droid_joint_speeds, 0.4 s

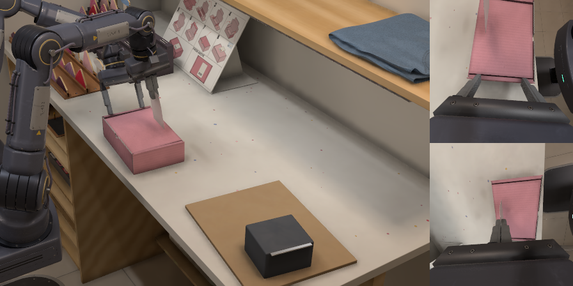R joints -58 33 -45 75 0 77 111, 499 -67 185, 17 -1 -98, -98 8 -17, 0. L joints -3 28 6 90 10 63 -90, 481 82 78, -4 -52 -85, -100 9 0, 90. Torso joints 356. Base. Camera -285 -1558 1043, 47 71 -52, 84 -54 2

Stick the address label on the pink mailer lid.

[-0.08, -0.05, -0.01, 0.28, -0.03, -0.21, 0.06, 1.00, 0.00, 0.00, 0.00, 0.00, 0.00, 0.00, 0.00, 0.18, 0.000, 0.000, 0.000, 0.000]
